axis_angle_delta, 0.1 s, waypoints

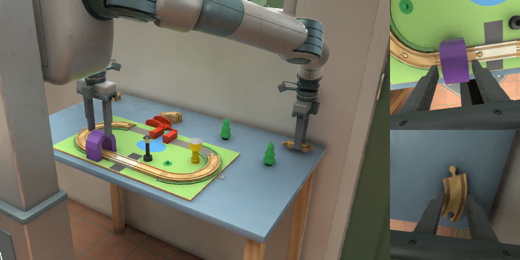R 701 -438 28, 0 -1 -100, 100 3 0, 39. L 277 102 104, 0 0 -100, 0 -100 0, 62. Base. Camera -573 -768 678, 77 46 -43, 52 -85 2

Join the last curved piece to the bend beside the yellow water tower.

right position: -3.8 4.5 1.7; rotation: 0.14 -0.01 -0.99 4.3; gripper: 0.0
left position: 3.0 -0.2 2.3; rotation: 0.02 -0.04 1.00 5.9; gripper: 5.8
base: 0.0 0.0 0.0
